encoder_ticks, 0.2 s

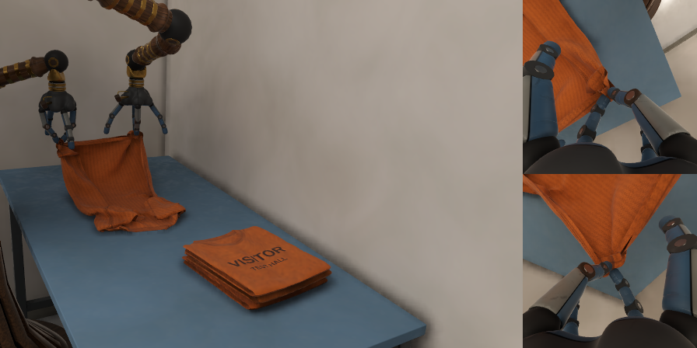R joints 21 71 -108 84 73 -71 18, 669 -12 1007, -1 0 -100, 63 77 -1, 0, tips 0 -7 180, 115 0 177, 1 12 177, -116 0 177. L joints -95 -27 54 127 23 -109 35, 393 109 997, -1 0 -100, -96 30 1, 0, tips 0 7 180, 116 0 177, 1 -12 179, -116 0 177. Torso joints 614. Base. Camera -819 -1477 1489, 83 48 -30, 52 -85 7
2289,2860,823,2998,2874,1237,2248,0,0,-7,180,115,0,177,1,12,177,-116,0,177,963,1746,2667,3493,2307,802,2444,0,0,7,180,116,0,177,1,-12,179,-116,0,177,614,0,0,2048

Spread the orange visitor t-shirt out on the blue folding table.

2267,2840,832,2963,2858,1244,2305,0,0,24,156,115,0,177,0,-26,147,-116,0,177,979,1721,2656,3469,2312,851,2413,0,0,-25,156,115,0,177,0,31,145,-116,0,177,614,0,0,2048
